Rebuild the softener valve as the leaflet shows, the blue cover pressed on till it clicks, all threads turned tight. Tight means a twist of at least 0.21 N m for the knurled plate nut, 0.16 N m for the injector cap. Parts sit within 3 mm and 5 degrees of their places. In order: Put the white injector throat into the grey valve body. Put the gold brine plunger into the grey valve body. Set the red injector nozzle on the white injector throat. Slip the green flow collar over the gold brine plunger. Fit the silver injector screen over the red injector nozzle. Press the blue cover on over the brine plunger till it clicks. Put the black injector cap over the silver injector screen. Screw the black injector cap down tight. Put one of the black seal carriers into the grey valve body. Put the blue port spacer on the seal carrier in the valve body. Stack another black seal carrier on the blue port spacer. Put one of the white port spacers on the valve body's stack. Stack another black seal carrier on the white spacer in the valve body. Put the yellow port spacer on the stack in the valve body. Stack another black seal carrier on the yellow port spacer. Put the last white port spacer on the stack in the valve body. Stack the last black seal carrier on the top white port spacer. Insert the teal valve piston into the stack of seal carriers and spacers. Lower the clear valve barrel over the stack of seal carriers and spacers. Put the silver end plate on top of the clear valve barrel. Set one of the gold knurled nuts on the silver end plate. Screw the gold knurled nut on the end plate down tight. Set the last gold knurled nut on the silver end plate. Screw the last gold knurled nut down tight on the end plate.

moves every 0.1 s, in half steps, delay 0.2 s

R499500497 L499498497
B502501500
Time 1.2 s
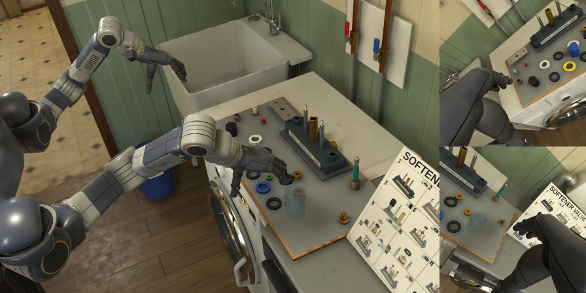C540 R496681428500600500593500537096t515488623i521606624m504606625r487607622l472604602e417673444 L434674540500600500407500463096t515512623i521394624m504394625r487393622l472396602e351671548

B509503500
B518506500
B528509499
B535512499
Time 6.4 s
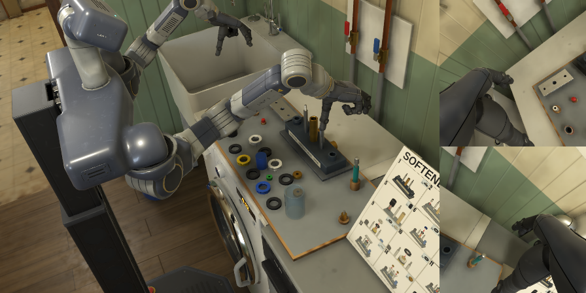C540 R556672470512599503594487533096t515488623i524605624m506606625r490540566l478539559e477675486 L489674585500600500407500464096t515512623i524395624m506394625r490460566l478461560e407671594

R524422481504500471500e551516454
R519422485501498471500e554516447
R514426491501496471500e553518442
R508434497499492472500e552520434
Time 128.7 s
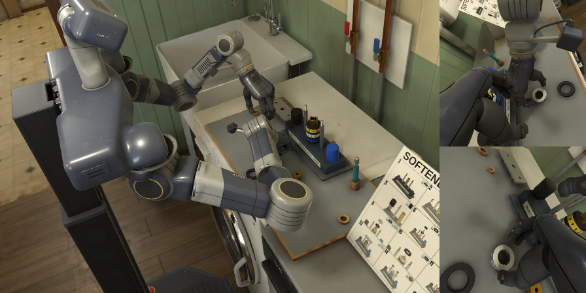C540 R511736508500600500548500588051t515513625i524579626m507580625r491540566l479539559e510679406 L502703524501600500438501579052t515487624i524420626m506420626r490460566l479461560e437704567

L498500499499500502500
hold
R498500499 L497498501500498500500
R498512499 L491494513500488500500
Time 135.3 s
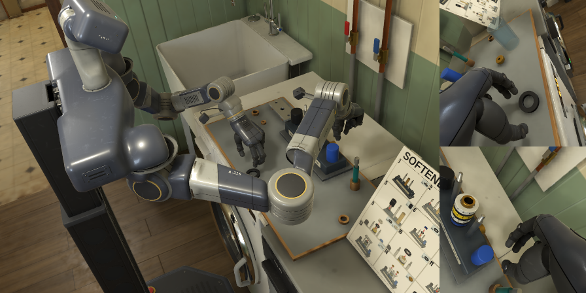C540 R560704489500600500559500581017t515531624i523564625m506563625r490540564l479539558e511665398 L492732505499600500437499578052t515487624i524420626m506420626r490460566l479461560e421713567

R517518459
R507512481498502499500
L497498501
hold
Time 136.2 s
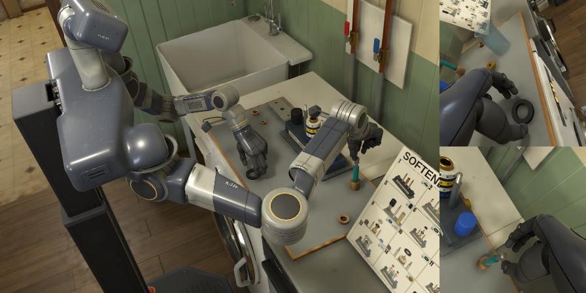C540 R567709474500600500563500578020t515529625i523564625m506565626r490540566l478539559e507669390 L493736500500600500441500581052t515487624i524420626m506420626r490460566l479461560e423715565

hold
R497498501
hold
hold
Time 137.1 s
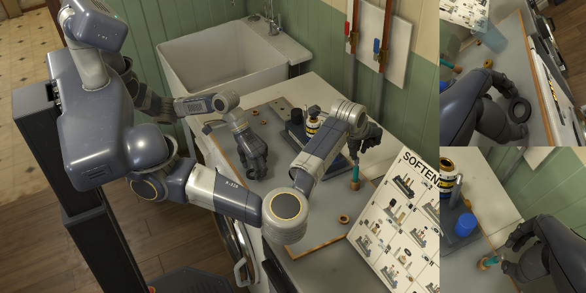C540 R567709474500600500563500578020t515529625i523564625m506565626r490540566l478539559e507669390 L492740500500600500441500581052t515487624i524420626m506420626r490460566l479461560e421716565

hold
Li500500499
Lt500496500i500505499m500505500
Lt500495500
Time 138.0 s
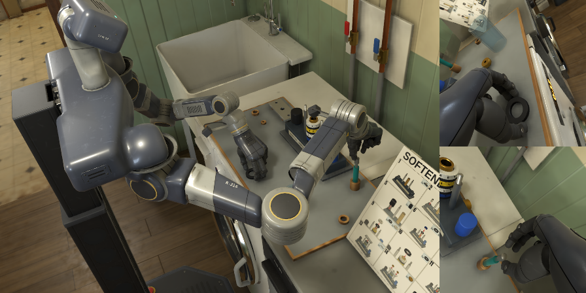C540 R567709474500600500563500578020t515529625i523564625m506565626r490540566l478539559e507669390 L492741501500600499441501581045t515485625i524426625m506424626r490460566l479461560e419717564

Lt500500499i500505500m500501500
L497504501t500495499i500502499m500503499r500500499l500500499
Lr500500497l500500498
Lt500493500i500502499m500503499
Lr500500497l500500498
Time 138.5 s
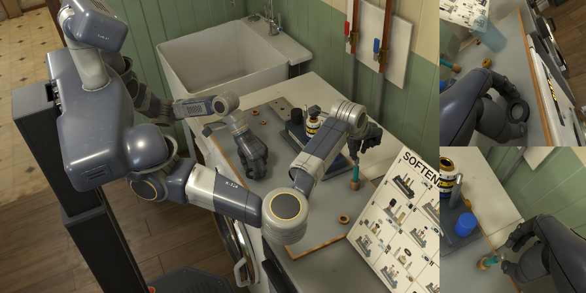C540 R567709474500600500563500578020t515529625i523564625m506565626r490540566l478539559e507669390 L493741500500600499441501581041t515485624i524430626m506427626r490460566l479461559e419717564

hold
hold
Lt501495499r500499499l500499499
L499504502
L499506502
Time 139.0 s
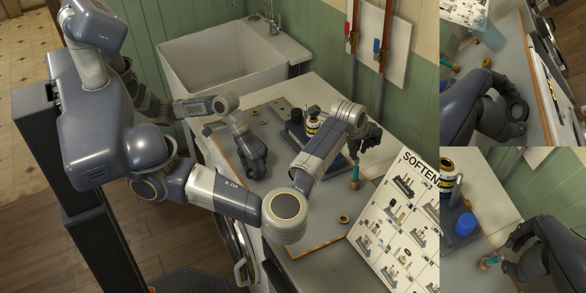C540 R567709474500600500563500578020t515529625i523564625m506565626r490540566l478539559e507669390 L492741500500600500441500581040t515483624i524430625m506427625r490459562l478460556e419717564

hold
L499504502
L511488506500496500500e515486510
L525466513500490500500
L546446519500484500500
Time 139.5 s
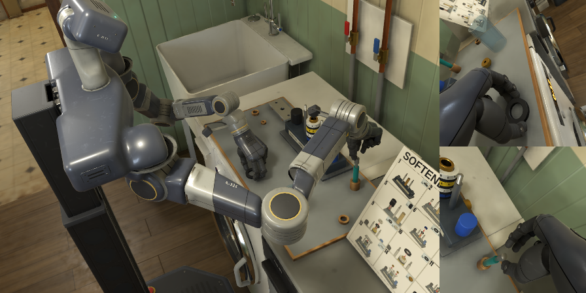C540 R567709474500600500563500578020t515529625i523564625m506565626r490540566l478539559e507669390 L493741501500600499441500581040t515484624i524430625m507427625r490459562l478460556e419717564

L566436525500478500500
L576432528500474500500
L577432530501472498500
L577434530501472498500
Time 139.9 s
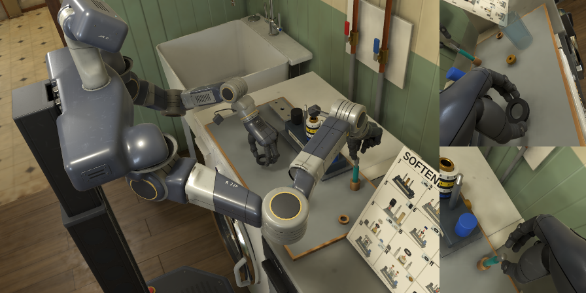C540 R567709474500600500563500578020t515529625i523564625m506565626r490540566l478539559e507669390 L505729505500600499430500572040t515484624i524430625m506427625r490459562l478460556e429710567

L577436530501474498500e559442503
L577434530500474500500e558440501
R497498501 L577434530500474500500e556440495
L575436530501474498500e553442489
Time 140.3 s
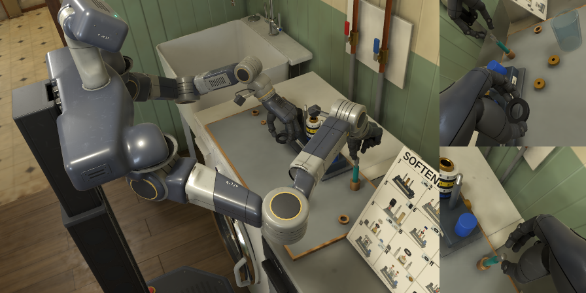C540 R567709474500600500563500578020t515529625i523564625m506565626r490540566l478539559e507668390 L522715512500600500417500556040t515484624i524430625m506427625r490459562l478460556e443699568

L574438531501474498500e549442485
L567458528501476498500e540454483
L554482521501480498500e529470483
L529514513501488498500
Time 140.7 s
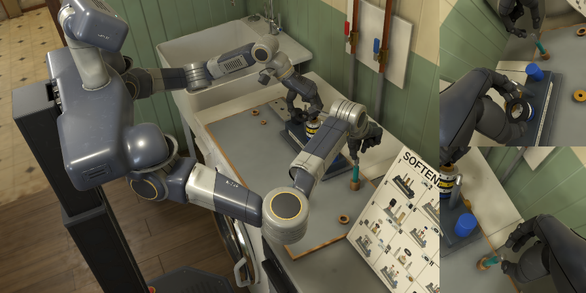C540 R567709474500600500563500578020t515529625i523564625m506565626r490540566l478539559e507668390 L539702518499600500408500539040t515484624i524430625m506427625r490459562l478460556e454686566

L508534506
L497530501
hold
hold
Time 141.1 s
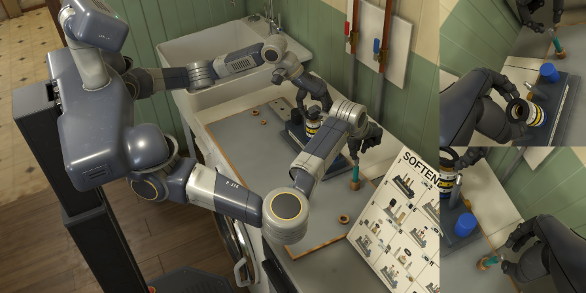C540 R567709474500600500563500578020t515529625i523564625m506565626r490540566l478539559e507668390 L545706521500600500405500532040t515484624i524430625m506427625r490459562l478460556e457684564

L497498501
hold
L500498500
L504498497497500501500
hold
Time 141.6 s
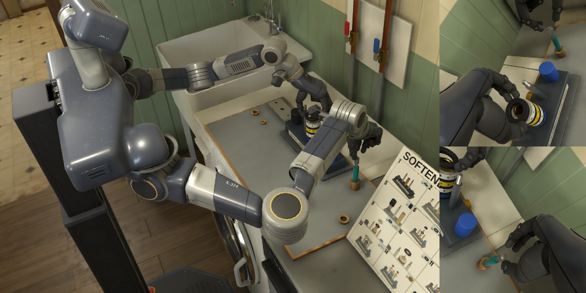C540 R567709474500600500563500578020t515529625i523564625m506565626r490540566l478539559e507668390 L545706521500600500405500532040t515484624i524430625m506427625r490459562l478460556e457685564

L498502499
L496506500
L496508500
L497508501
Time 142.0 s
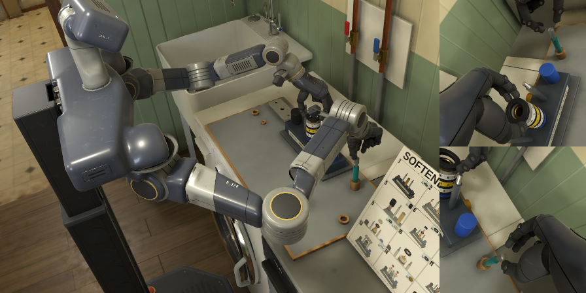C540 R567709474500600500563500578020t515529625i523564625m506565626r490540566l478539559e507668390 L546707520500600499405500532040t515484624i524430625m506427625r490459562l478460556e457685563

L498510499
hold
hold
L497498501
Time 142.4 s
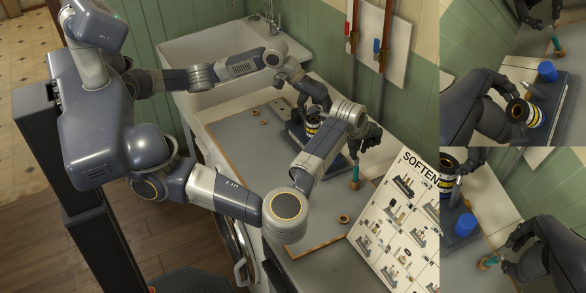C540 R567709474500600500563500578020t515529625i523564625m506565626r490540566l478539559e507668390 L546709520499600499405500532040t515484624i524430625m506427625r490459562l478460556e457686563

Lt502494500i499503500r500500499
R497502501 Lt501496500m500502500
R497516501 Lt500499500i500501500m500501500r499500500
R498530499t500505500i500497501m500495500e499510502 Lt499501500i500499500m500499500r500500501
R496530498t500506500m500494500 L497498501t499502500i500498500m500497500
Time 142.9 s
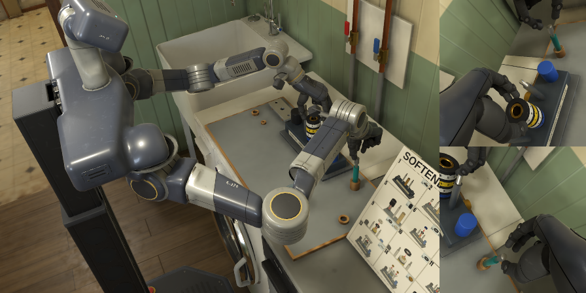C540 R567709474500600500563500578020t515529625i523564625m506565626r490540566l478539559e507669390 L546709520500600499405500532040t516484624i524430626m506428625r490459561l478460556e457686563

R496522498t500506500i500495500m500494500 L497494501t499503500i500496500m500496500
R497512501t500505500i500493500m500494500 L495476506t500504500i500496500m500496500
Rt500505500i500493500m500494500 L492462516500498500500t500501500i500494500m500496500r500500502l500500501
Rt500505500i500494500m500494500 L485472537500488500500t500506500i500489500m500491500l501501502
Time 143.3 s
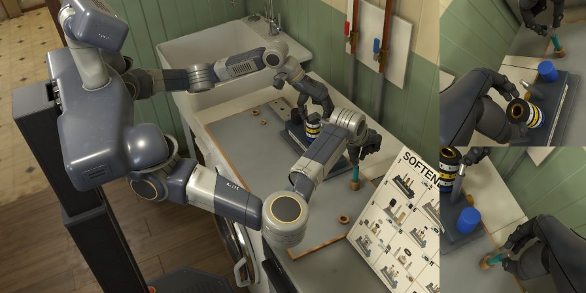C540 R567715474500600500563500578011t515534625i523561626m506560626r490540566l478539559e506671390 L546708520500600499405500532044t515486624i524428626m507425626r490459562l478460556e457686563

Rt500504499i500498499m500498499 L478496561500476500500t500504500r500500502l501501503
Rt501509497i499497498m500498498r500500498l501500498 L471524577500470500500r500500502e458522534
Rt501512495i499496497m500496496r500500497 L470540584500470500500e451528533
Ri499495498l501501497 L469548585500472500500r500501501l500500501
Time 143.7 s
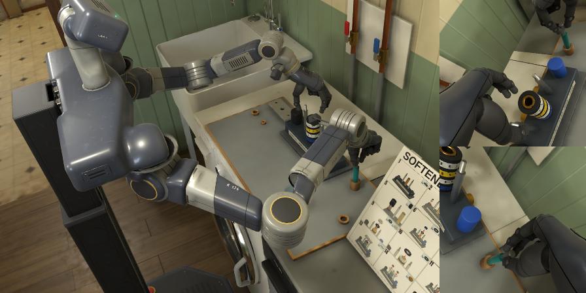C540 R567715474500600500563500578005t515536626i524557626m506556627r490540566l478539559e507671390 L543704528500600499403500524059t515491625i524417626m507417626r490459564l479461558e454685566

R496496500t501511497i499492498m500493498r500500497 L469548585502472501500
R496486500r500500497l501500498 L468548585502470501500
R498472499r500500497l500500498 L468546585500470500500
R498460499 L469546585501470498500e453526512
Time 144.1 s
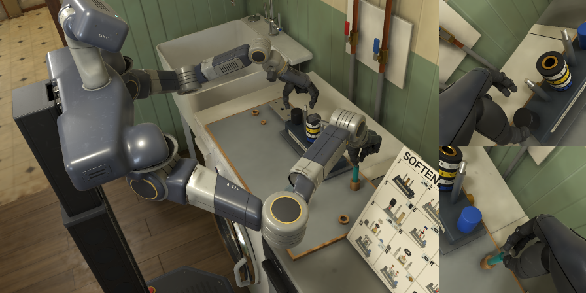C540 R567716474500600500563500578004t515538624i524557626m506556625r490540563l479540556e506671390 L537713546500600499400500502062t515492624i524415626m507415626r490460566l479461559e443692573

R497450501t500509497i498496498m499496498r500500497l500500498 L469548585503470499500
R497436501l500501498 L471548582502470501500
R496422503t501510496i499495498r500501498e509458509 L472546576500470500500
R494410508t501511496i499494498l500501498e511448514 L479540559500478500500
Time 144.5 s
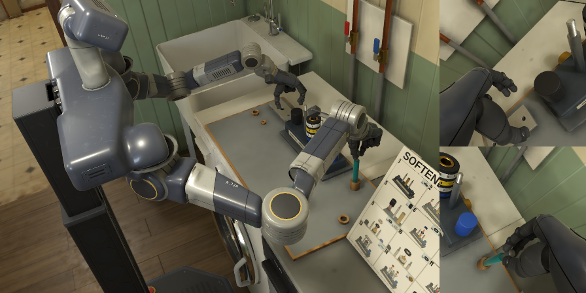C540 R567708474500600500563500578004t515537625i524556626m506555626r490540560l479540554e507668390 L531724565500600500402500479062t515492624i524415626m507415626r490460566l479461560e432699575

R486406522t501512496i499493498m500495497r499501499e510450521 L484532539500490500500
R474420545r499501499l500501499e515454537 L493518519502496501500
R464438569r499501499l500501499e517460549
R460452583i498492497r500501499e517462558 L498498499
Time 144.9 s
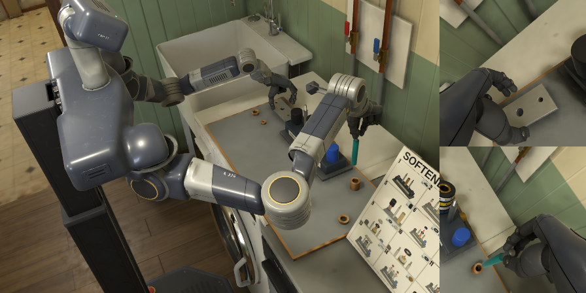C540 R566690477500600500563500578003t516538624i524557626m506555626r490541558l479541552e509658392 L526733578500600499407500464062t515492624i524415626m507415626r490460566l479461560e426704575

R458460586e516466565
R455464587e513470567
R454466589e509472570
R455468587m500497499r500501499e505474573
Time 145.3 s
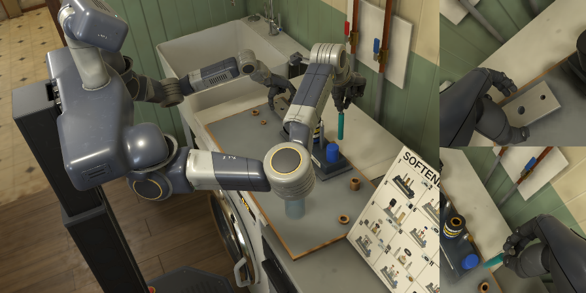C540 R558679494500600500563500578002t516538624i525557626m506554625r490542556l478542551e512649404 L526734579500600500407500463062t515492624i524415626m507415626r490460566l479461560e426704575

R457472584e502476575
R463496571e500490561
R472522553e501504546
R485540528
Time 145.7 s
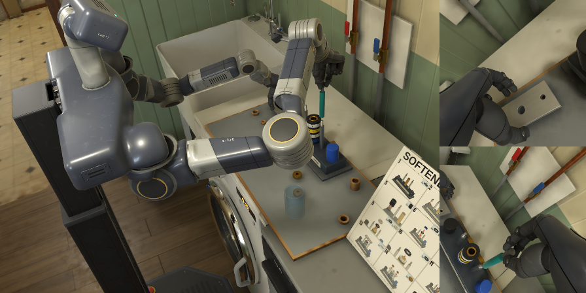C540 R549672513500600499563501578002t516538624i525557626m506554625r490543556l478542551e514643419 L526734579500600500407500463062t515492624i524415626m507415626r490460566l479461560e426704575

R493542510503500499500
R496526498
R497508496
hold
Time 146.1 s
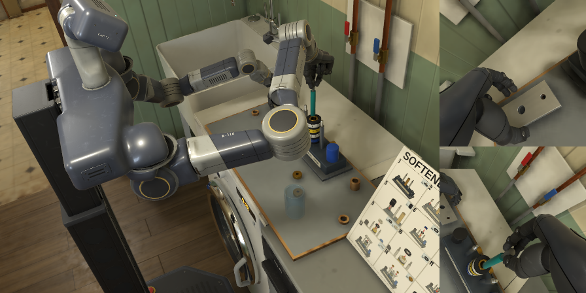C540 R545679521500600500563500578002t516538624i525557626m506554625r490543556l478542551e514645425 L526734579500600500407500463062t515492624i524415626m507415626r490460566l479461560e426704575

hold
Rt501510497i497491497
hold
R500498496
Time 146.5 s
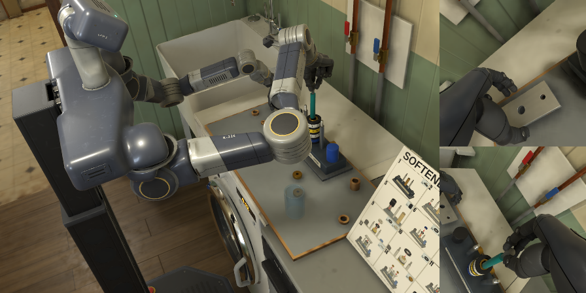C540 R545680521500600500563500578002t516538624i525557626m506554625r490543556l478542551e514646424 L526734579500600500407500463062t515492624i524415626m507415626r490460566l479461560e426704575

L499498497
R498498495
hold
hold
